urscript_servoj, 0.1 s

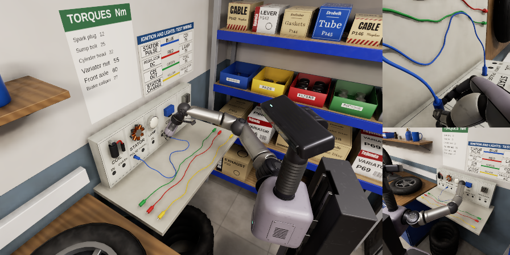R joints 111 61 78 66 -73 -69 -89, 602 -383 76, 46 -41 -79, 24 91 -34, 2, tips 13 30 104, 13 51 105, 6 38 53, -8 37 46. Torso joints 659. Base. Camera 234 553 810, 20 -80 -56, -97 -25 1
servoj([1.9440, 1.0689, 1.3631, 1.1522, -1.2655, -1.1998, -1.5451])
rq_move(248)
set_thumb([0.013, 0.030, 0.104])
set_index([0.013, 0.051, 0.105])
set_middle([0.006, 0.038, 0.053])
set_ring([-0.008, 0.037, 0.046])
set_torso([0.659])
set_base([0.000, 0.000, 0.0000])

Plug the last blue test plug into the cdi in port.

servoj([1.9388, 1.0466, 1.3577, 1.1226, -1.2689, -1.1904, -1.5298])
rq_move(255)
set_thumb([0.014, 0.039, 0.101])
set_index([0.015, 0.043, 0.102])
set_middle([0.006, 0.037, 0.053])
set_base([0.000, 0.000, 0.0003])
